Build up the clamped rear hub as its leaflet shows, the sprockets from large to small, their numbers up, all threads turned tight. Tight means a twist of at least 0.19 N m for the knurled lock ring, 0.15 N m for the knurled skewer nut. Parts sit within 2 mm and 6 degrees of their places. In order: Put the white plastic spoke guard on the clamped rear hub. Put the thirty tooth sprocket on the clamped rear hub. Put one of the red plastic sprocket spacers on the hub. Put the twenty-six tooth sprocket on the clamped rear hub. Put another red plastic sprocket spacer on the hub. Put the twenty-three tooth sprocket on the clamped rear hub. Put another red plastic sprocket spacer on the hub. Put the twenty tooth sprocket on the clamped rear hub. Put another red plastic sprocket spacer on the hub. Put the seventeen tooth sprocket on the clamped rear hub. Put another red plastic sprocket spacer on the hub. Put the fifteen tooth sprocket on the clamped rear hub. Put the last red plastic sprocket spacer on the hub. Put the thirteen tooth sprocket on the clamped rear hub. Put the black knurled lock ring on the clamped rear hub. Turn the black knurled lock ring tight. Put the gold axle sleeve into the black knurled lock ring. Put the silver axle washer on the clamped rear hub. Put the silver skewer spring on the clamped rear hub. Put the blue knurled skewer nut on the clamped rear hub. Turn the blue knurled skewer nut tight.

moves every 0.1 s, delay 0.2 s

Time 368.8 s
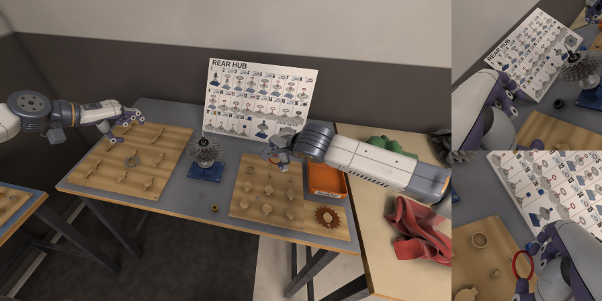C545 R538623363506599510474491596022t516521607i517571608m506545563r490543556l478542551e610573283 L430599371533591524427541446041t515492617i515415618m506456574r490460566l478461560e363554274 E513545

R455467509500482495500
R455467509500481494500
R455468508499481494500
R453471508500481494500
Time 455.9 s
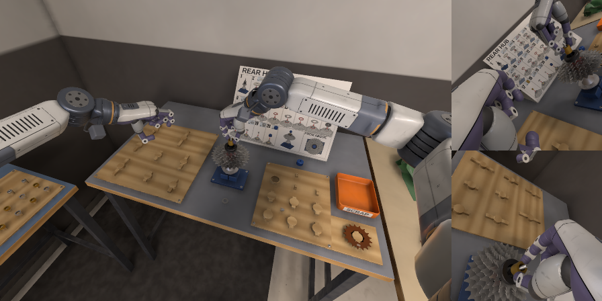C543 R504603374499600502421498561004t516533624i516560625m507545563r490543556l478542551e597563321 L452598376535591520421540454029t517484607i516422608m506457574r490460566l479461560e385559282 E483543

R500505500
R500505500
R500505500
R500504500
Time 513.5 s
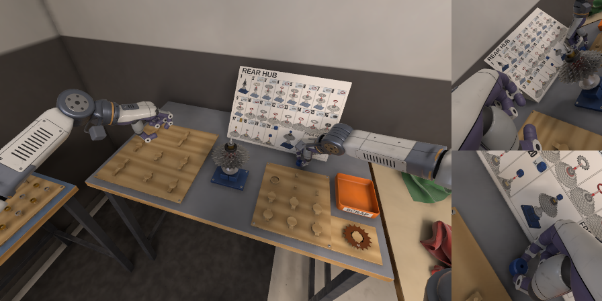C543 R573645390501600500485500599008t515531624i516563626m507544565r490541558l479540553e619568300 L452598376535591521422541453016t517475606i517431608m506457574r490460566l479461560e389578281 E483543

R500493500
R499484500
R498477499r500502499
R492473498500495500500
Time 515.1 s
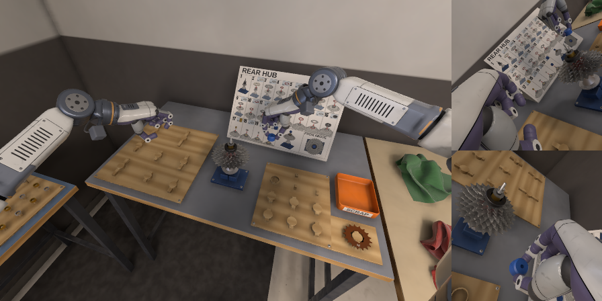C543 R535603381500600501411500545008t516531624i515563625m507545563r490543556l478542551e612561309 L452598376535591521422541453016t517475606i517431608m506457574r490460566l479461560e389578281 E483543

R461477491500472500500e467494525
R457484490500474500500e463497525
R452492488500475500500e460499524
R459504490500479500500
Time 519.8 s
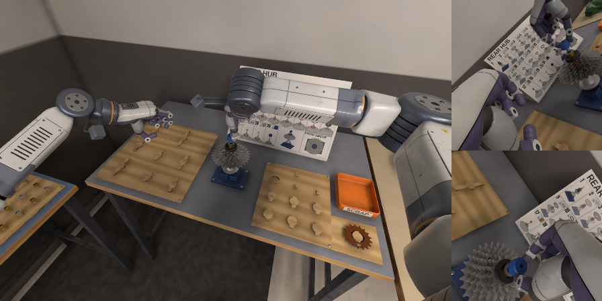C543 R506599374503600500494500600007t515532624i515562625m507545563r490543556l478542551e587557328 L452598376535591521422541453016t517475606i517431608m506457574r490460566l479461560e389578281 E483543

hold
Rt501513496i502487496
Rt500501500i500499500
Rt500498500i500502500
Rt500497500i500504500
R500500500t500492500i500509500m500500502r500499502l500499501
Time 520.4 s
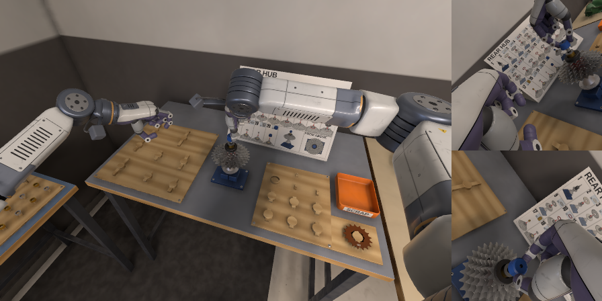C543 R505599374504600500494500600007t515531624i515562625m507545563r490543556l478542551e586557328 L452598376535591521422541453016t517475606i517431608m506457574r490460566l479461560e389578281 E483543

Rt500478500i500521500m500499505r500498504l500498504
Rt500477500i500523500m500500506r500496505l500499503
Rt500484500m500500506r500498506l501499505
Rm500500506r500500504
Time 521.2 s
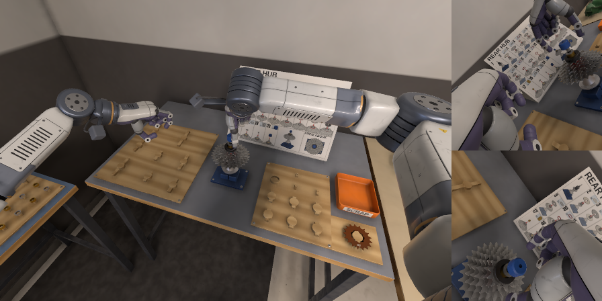C543 R505599374503600500494500600047t515505624i515589625m507544573r490541563l478540557e586557328 L452598376535591521422541453016t517475606i517431608m506457574r490460566l479461560e389578281 E483543

Rl501500501
R500500500500490500500
R499500500500470501500
R500500500500454501500
R501499500500449501500
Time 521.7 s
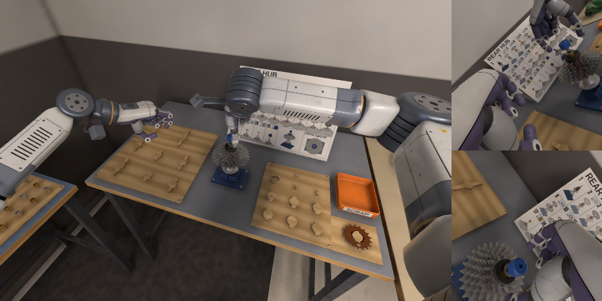C543 R505599374503600500490500599047t515504624i515589625m507543574r490541566l479540559e587557328 L452598376535591521422541453016t517475606i517431608m506457574r490460566l479461560e389578281 E483543

R500499500499449501500e517499490
R498499500499450502500
R498499500499451502500
R499500500499451501500
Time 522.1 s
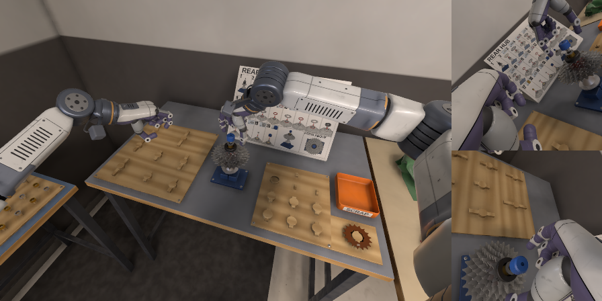C543 R505599374503600501431501572047t515504624i515589625m507543574r490541566l479540559e596558323 L452598376535591521422541453016t517475606i517431608m506457574r490460566l479461560e389578281 E483543

R499500500499450501500
R498500500500447501500
R498500500500446500500
R499500500500444500500e452498520
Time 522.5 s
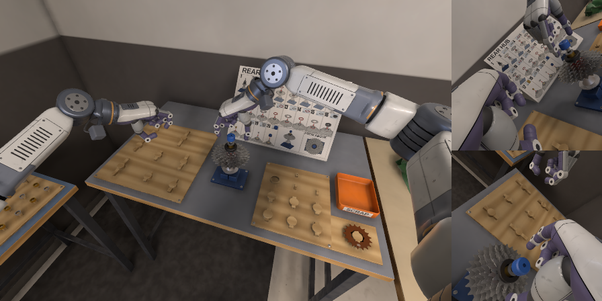C543 R505599374501600500401501512047t515504624i515589625m507543574r490541566l479540559e592561325 L452598376535591521422541453016t517475606i517431608m506457574r490460566l479461560e389578281 E483543

R499500500500444500500
R500500500500444500500
R500500499501444499500
R500500499501460499500
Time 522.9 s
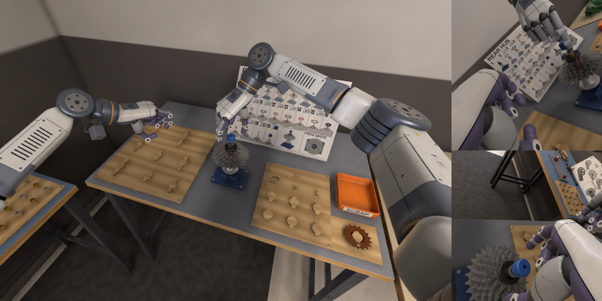C543 R504599374499600500419500441047t515504624i515589625m507543574r490541566l479540559e575562332 L452598376535591521422541453016t517475606i517431608m506457574r490460566l479461560e389578281 E483543

R499499500500480499500
hold
hold
hold
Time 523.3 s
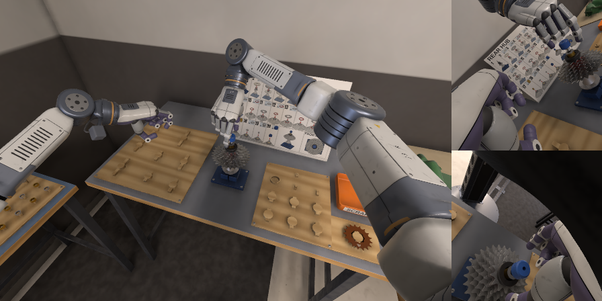C543 R504599374499600500462500407047t515504624i515589625m507543574r490541566l479540559e559560336 L452598376535591521422541453016t517475606i517431608m506457574r490460566l479461560e389578281 E483543

hold
R503502508501500499500
R506502515
R507502517
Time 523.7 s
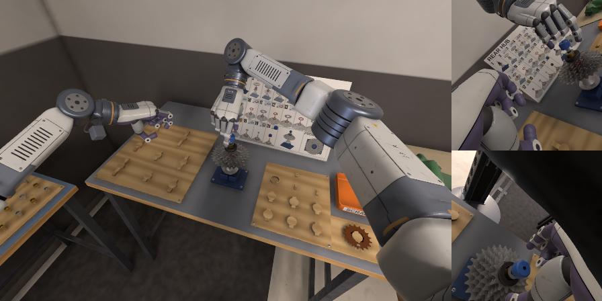C543 R504599374499600500464500407047t515504624i515589625m507543574r490541566l479540559e558559336 L452598376535591521422541453016t517475606i517431608m506457574r490460566l479461560e389578281 E483543

R504501514
R498500512
R493501511500500499500e472488500
R492503511499500499500e463483498 Le500499500
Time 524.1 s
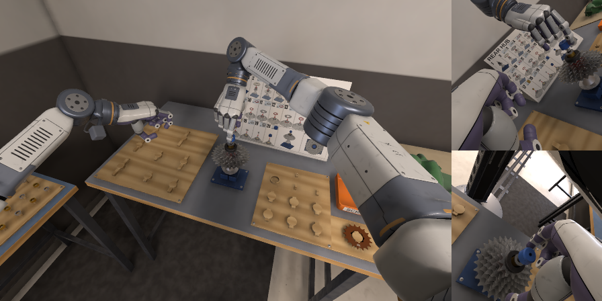C543 R506600379500600500464500407047t515504624i515589625m507543574r490541566l479540559e552558336 L452598376535591521422541453016t517475606i517431608m506457574r490460566l479461560e389578281 E483543

R496501513i499494501e461482496 Le500499501
R501500512501501500500i499493501e469488495 Le500501500
R504498509502501500500i500492501e481493495
R505498506i501491501e492497498
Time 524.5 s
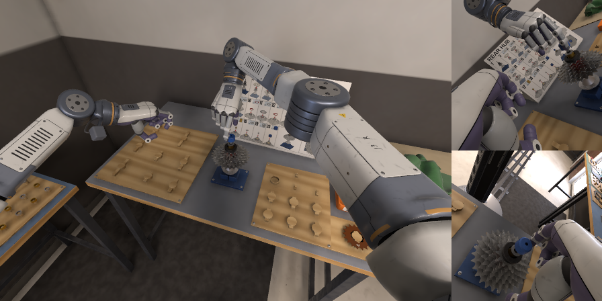C543 R504600384501600499464499407049t515504624i515594625m507543574r490541566l479540559e539553336 L452598376535591521422541453016t517475606i517431608m506457574r490460566l479461560e389578282 E483543

Re497499499
Ri502494500
Ri502496500
Ri502498500
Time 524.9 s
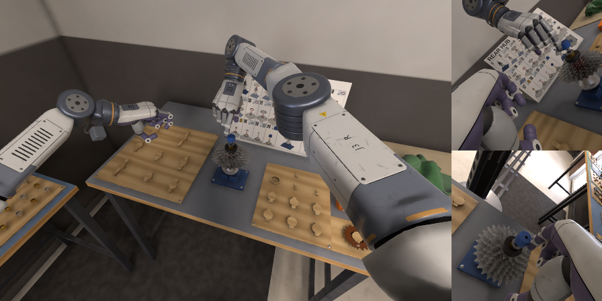C543 R505600386500600501463501407047t515504624i513589625m507543574r490541566l479540559e534551335 L452598376535591521422541453016t517475606i517431608m506457574r490460566l479461560e389578281 E483543

hold
R505501500500504500500i502500500
R509502500500513500500i503501500e544489506
R514502499499520500500e555488505
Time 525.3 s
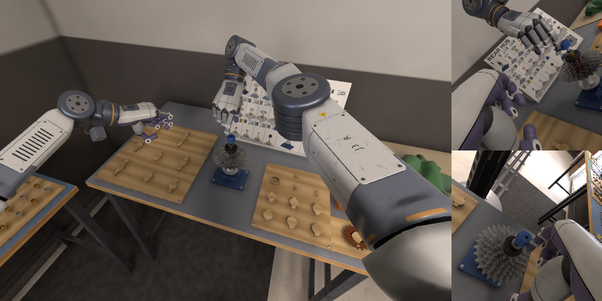C543 R505600386500600501463501407045t515504624i514586625m507543574r490541566l479540559e534551335 L452599376535591521422541453016t517475606i517431608m506457574r490460566l479461560e389578281 E483543

R519502497499525500500i502501501e563488501
R522501494499526501500i502502501e567487496
R522501489500525501500
R519501485500522501500i503503500
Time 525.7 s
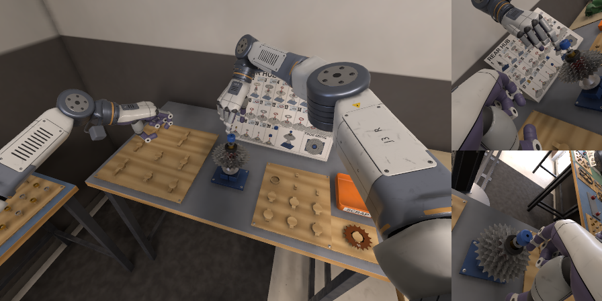C543 R509600386501600500442501419046t515504624i515587625m507543574r490541566l479540559e553546336 L452598376535591521422541453016t517475606i517431608m506457574r490460566l479461560e389578281 E483543

R513500483500514500500i502504500
R507500483i502505500
R500500485i500503500
R496500488i499502499
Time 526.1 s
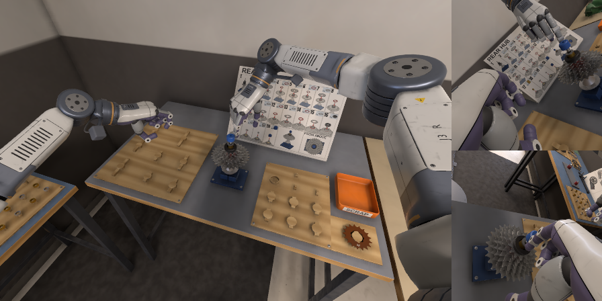C543 R515600383500600501421501438046t515504624i516587626m507543574r490541566l479540559e574542332 L452598376535591521422541453016t517475606i517431608m506457574r490460566l479461560e389578281 E483543

R492500492i498499499
R490500496
R487501501
R487500506i499501500
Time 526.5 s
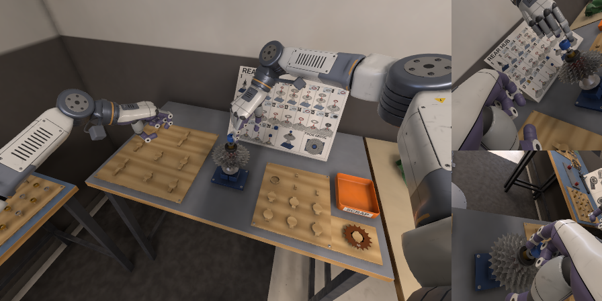C543 R515600377501600500420501440047t515504624i516590625m507543574r490541566l479540559e579541330 L452598376535591521422541453016t517475606i517431608m506457574r490460566l479461560e389578281 E483543

R489500512i498501500
R492500516500501501500
R498501517
R504501515i497492501
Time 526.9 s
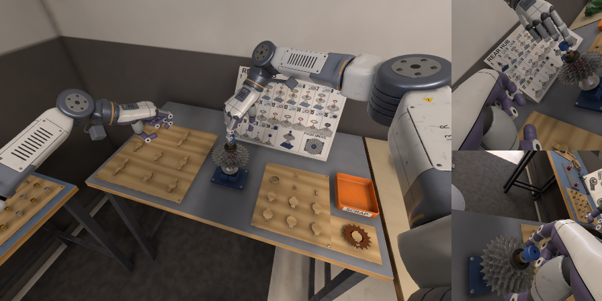C542 R511600378501600500421501439049t515504624i518593625m507543574r490541566l479540559e574542333 L452598376535591521422541453016t517475606i517431608m506457574r490460566l479461560e389578282 E483543

R510501510i498491501
R514501505i500490501
R516501499i502490501
R516501493i503491501
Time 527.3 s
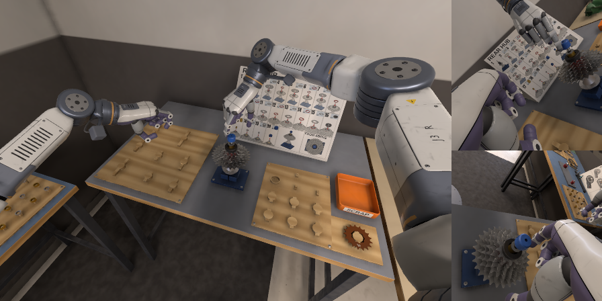C543 R510600383500600500420500440050t515504624i513595624m507543574r490541566l479540559e571544333 L452598376535591521422541453016t517475606i517431608m506457574r490460566l479461560e389578281 E483543

R514501487i503495501
R509501484i503500501
R502500486i501504500
R496500488i500505499
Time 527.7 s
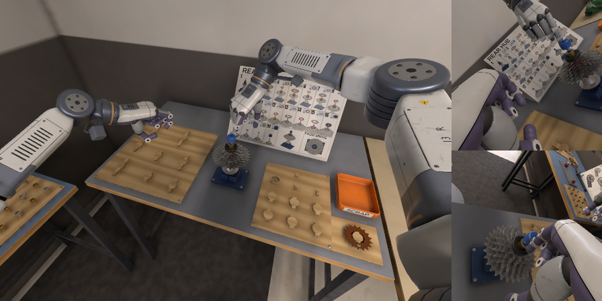C543 R516600381500600500420500440044t515504624i514584626m507543574r490541566l479540559e576544331 L452598376535591521422541453016t517475606i517431608m506457574r490460566l479461560e389578281 E483543

R492500493
R489500497
R487500502i500501500
R487500505
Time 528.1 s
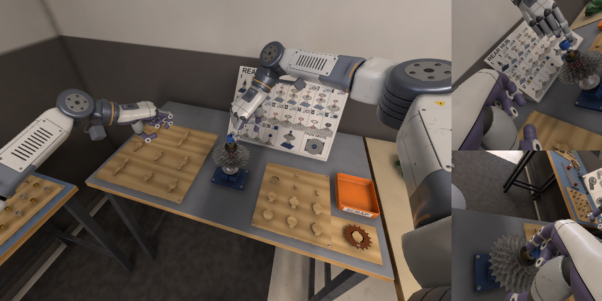C543 R515600377500600500420500440046t515504624i515588625m507543574r490541566l479540559e580543330 L452598376535591521422541453016t517475606i517431608m506457574r490460566l479461560e389578281 E483543

R490500506i498503500
Ri497502500
Ri497499500
Ri497497500
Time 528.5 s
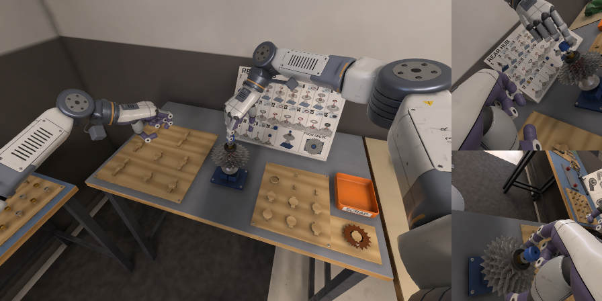C542 R511600378500600500421500439048t515504624i517591625m507543574r490541566l479540559e576544332 L452598376535591521422541453016t517475606i517431608m506457574r490460566l479461560e389578282 E483543

Ri497496500
Ri498494500
R500501505
R498500511i499493501
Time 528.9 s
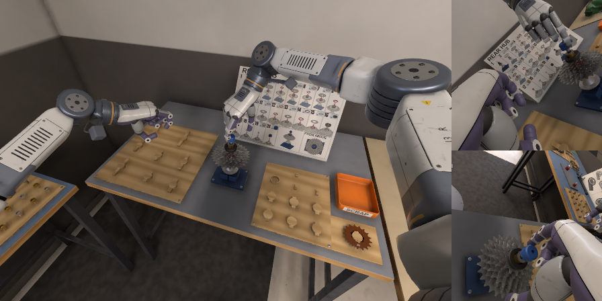C543 R510600378500600500420500439049t515504624i515594625m507543574r490541566l479540559e575544332 L452598376535591521422541453016t517475606i517431608m506457574r490460566l479461560e389578282 E483543

R499500515i499492501
R502500516i499490501
R508501512i500489501
R513501508i502489501
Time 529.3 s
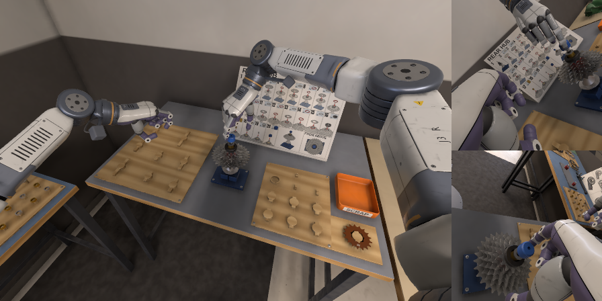C543 R510600381500600500420500439049t515504624i514594625m507543574r490541566l479540559e572544333 L452598376535591521422541453016t517475606i517431608m506457574r490460566l479461560e389578282 E483543

R516501502
R516500496
R513500490i502499500
R509500488i501505500e517495495
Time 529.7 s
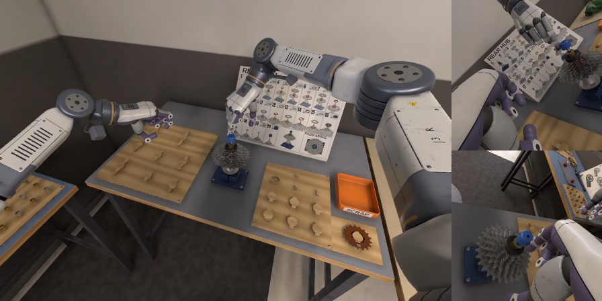C543 R513600384500600500420500440044t515504624i513584626m507543574r490541566l479540559e572545333 L452598376535591521422541453016t517475606i517431608m506457574r490460566l479461560e389578281 E483543

R504500487i500506500
R499500487i500505500
R494500489i500504499
R490500494
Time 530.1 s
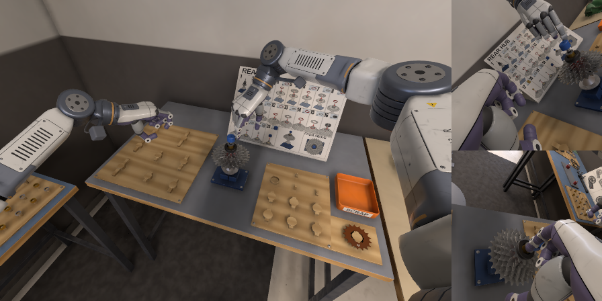C543 R517600380500600500420500440045t515505624i515586626m507543574r490541566l479540559e578544331 L452598376535591521422541453016t517475606i517431608m506457574r490460566l479461560e389578281 E483543

R488500499i500501500
R486501504
R488501510
R491500514
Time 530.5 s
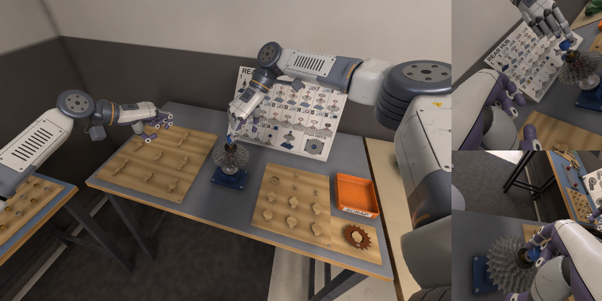C543 R513600377500600500420500440047t515505624i516589625m507543574r490541566l479540559e579544331 L452598376535591521422541453016t517475606i517431608m506457574r490460566l479461560e389578281 E483543

R496500517i497497500
R501501516i497493500
R508501513i498491501
R513501508i500490501
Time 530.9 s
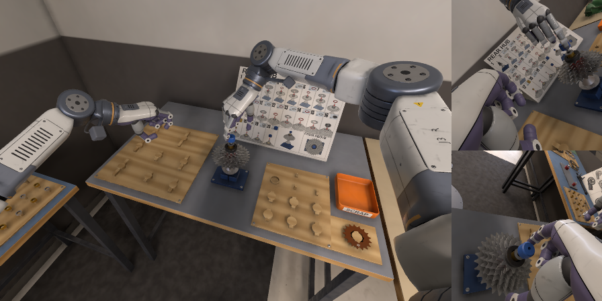C543 R510600381500600500420500439050t515505624i516596625m507543574r490541566l479540559e573545333 L452598376535591521422541453016t517475606i517431608m506457574r490460566l479461560e389578282 E483543

R515500502i501490501e507498498
R516501496e513495496
R514501490i503494501
R512501485i503499500
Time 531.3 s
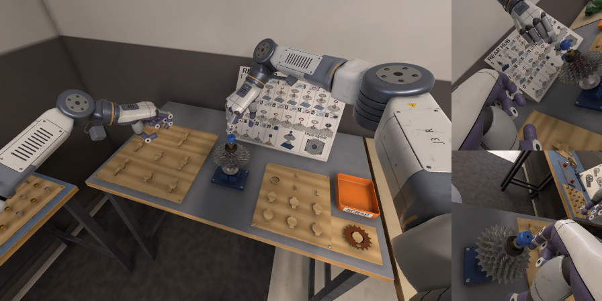C543 R513600384500600500420500440047t515505624i512589625m507543574r490541566l479540559e572546333 L452598376535591521422541453016t517475606i517431608m506457574r490460566l479461560e389578281 E483543

R505499485i502501500
R499499487i501504500
R494500491i500505500
R490501495
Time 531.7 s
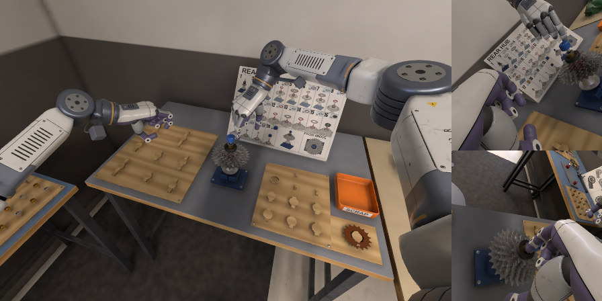C543 R516600379500600500420500440044t515505624i515584625m507543574r490541566l479540559e578544331 L452598376535591521422541453016t517475606i517431608m506457574r490460566l479461560e389578282 E483543

R488501499
R487500503
R489500506i499502500
Ri497502499
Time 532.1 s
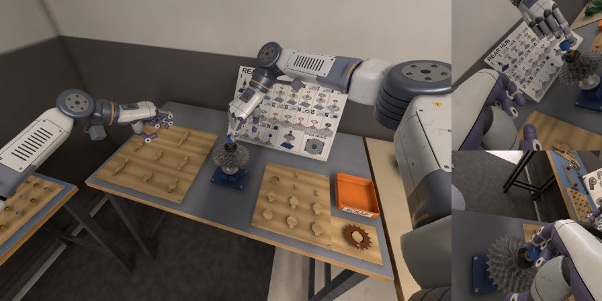C543 R513600377500600500420500440046t515504624i516587626m507543574r490541566l479540559e579544331 L452598376535591521422541453016t517475606i517431608m506457574r490460566l479461560e389578281 E483543

hold
R500500503
Ri497496500
Ri498495501
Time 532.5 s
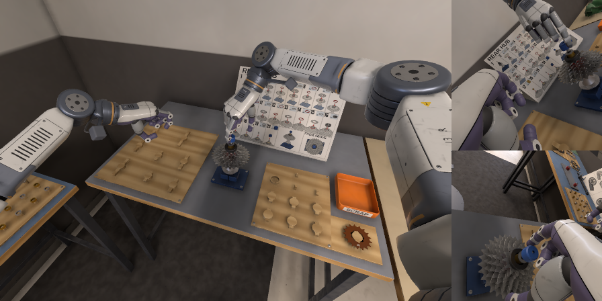C543 R511600378500600500421500439048t515504624i516593625m507543574r490541566l479540559e576544332 L452598376535591521422541453016t517475606i517431608m506457574r490460566l479461560e389578282 E483543

R500500503i498494501
R498500508i499493501
R498500513i499492501
R500500516
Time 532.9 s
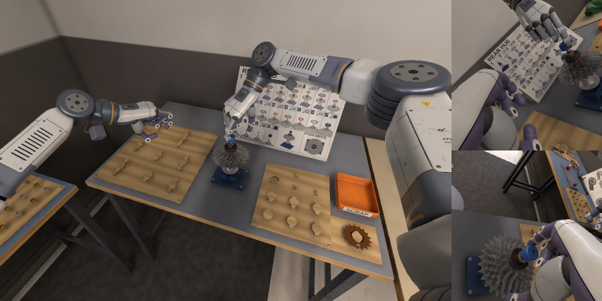C543 R510600378500600500420500439049t515505624i515593625m507543574r490541566l479540559e575544332 L452598376535591521422541453016t517475606i517431608m506457574r490460566l479461560e389578282 E483543

R505501515i500490501
R511501510i501489501
R515501505i502490500e503496499
R517500499e511497497
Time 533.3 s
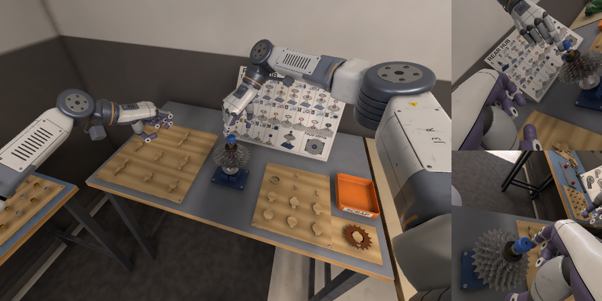C543 R510600382500600500420500440048t515505624i513592625m507543574r490541566l479540559e571546333 L452598376535591521422541453016t517475606i517431608m506457574r490460566l479461560e389578281 E483543

R515500493i503495500e515497496
R511500488i502500500
R507500487i501505500
R501500488i500506500
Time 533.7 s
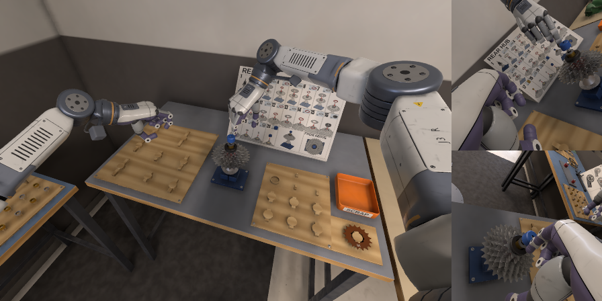C543 R515600383500600500420500440043t515505624i515582625m507543574r490541566l479540559e574545332 L452598376535591521422541453016t517475606i517431608m506457574r490460566l479461560e389578281 E483543

R497500489i500506500
R492500492
R489500496
R487500501
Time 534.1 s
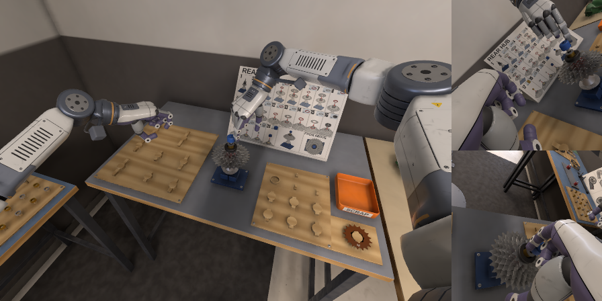C543 R516600378500600500420500440046t515505624i515588625m507543574r490541566l479540559e580544330 L452598376535591521422541453016t517475606i517431608m506457574r490460566l479461560e389578281 E483543

R487500507
R489501512i498502500
R491501516
R498501517i497496500
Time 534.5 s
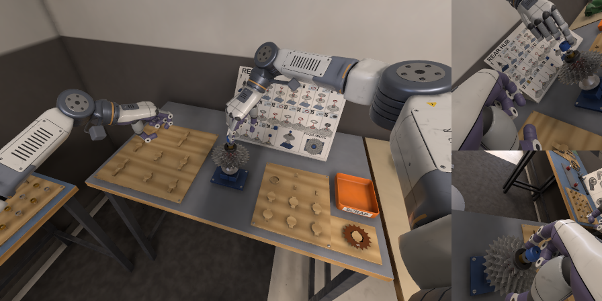C542 R512600377500600500420500439047t515505624i518590625m507543574r490541566l479540559e576544332 L452598376535591521422541453016t517475606i517431608m506457574r490460566l479461560e389578282 E483543

R504501515i497492501
R511500510i498491501
R514500505i500490501e503497499
R516500499i502490501
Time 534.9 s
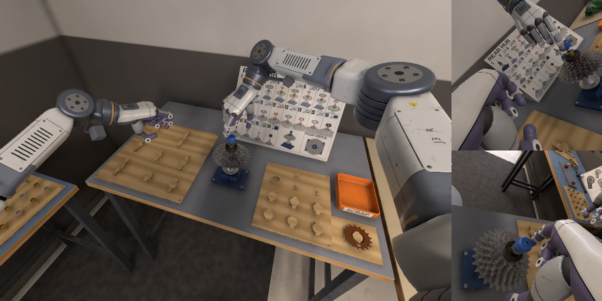C543 R510600382500600500420500440050t515505624i514596624m507543574r490541566l479540559e571546333 L452598376535591521422541453016t517475606i517431608m506457574r490460566l479461560e389578281 E483543

R516501493
R514501487i504495501
R511501483
R503499485i502502500
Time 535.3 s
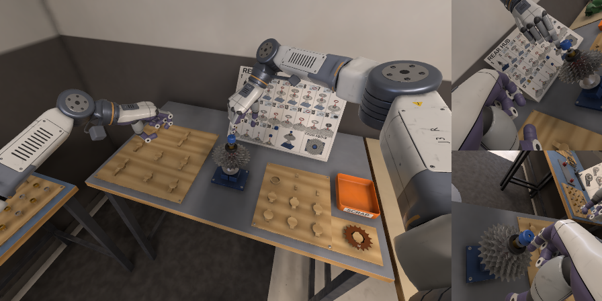C543 R514600383499600500419500441046t515505624i512587625m507543574r490541566l479540559e574545332 L452598376535591521422541453016t517475606i517431608m506457574r490460566l479461560e389578281 E483543

R496500488i500504499
R491501493i499505499
R489500497i499504500
R488500502
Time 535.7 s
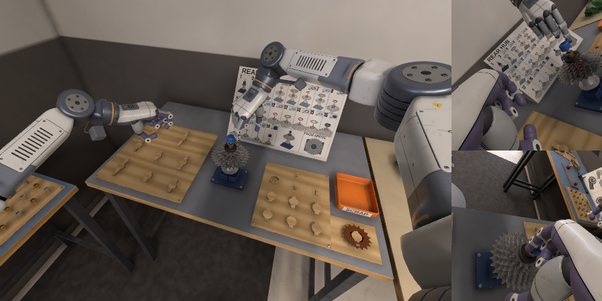C543 R516601378500600500420500440045t515504624i516585626m507543574r490541566l479540559e580544331 L452598376535591521422541453016t517475606i517431608m506457574r490460566l479461560e389578282 E483543

R487500505i499503500
R489500506i498506499
Ri497509499
Ri494510499
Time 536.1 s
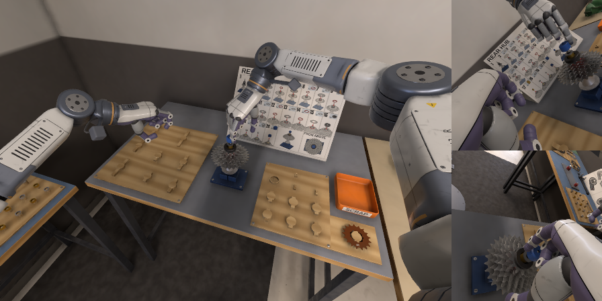C542 R512601377500600500420500439044t515505624i518583626m507543574r490541566l479540559e576545332 L452598376535591521421541453016t517475606i517431608m506457574r490460566l479461560e388578282 E483543

Ri493512499
Ri492513498
Ri491513498
Ri491514497
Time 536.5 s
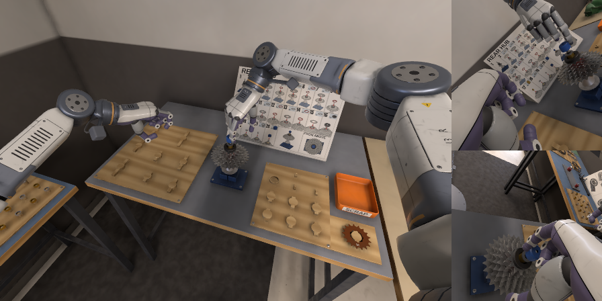C542 R512600378500600499421500439044t515505624i520583626m507543574r490541566l479540559e575545332 L452598376535591521421541453016t517475606i517431608m506457574r490460566l479461560e388578282 E483543

Ri490514497
Ri490513497
R492500504i491513497
Ri491513496
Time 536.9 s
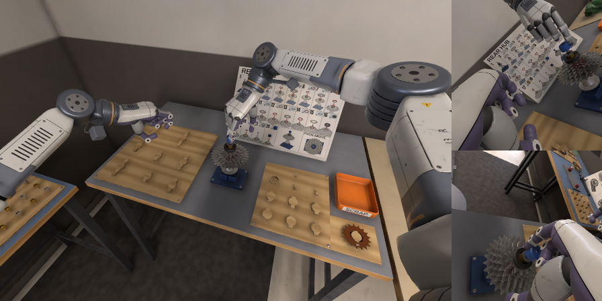C542 R512601378500600499421500438046t515505624i518587626m507543574r490541566l479540559e575545332 L452598376535591521421541453016t517475606i517431608m506457574r490460566l479461560e388578282 E483543

Ri490512496
Rt500503500i492508497
R489499502t500512500i497490500
R484499499t500512500i498488500e497494500
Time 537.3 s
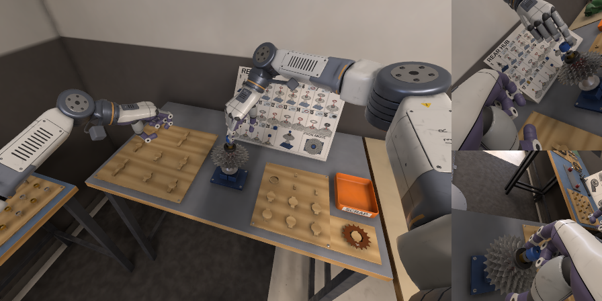C542 R512601378500600499421500438046t515505624i517588625m507543574r490541566l479540559e575545332 L452598376535591521421541453016t517475606i517431608m506457574r490460566l479461560e388578282 E483543

R479499496t500511500i498488500
R478498494t500509500i497497500
R481498496t500501500i497502500
Rt501510498i500487497m500500499r500500499l500500499
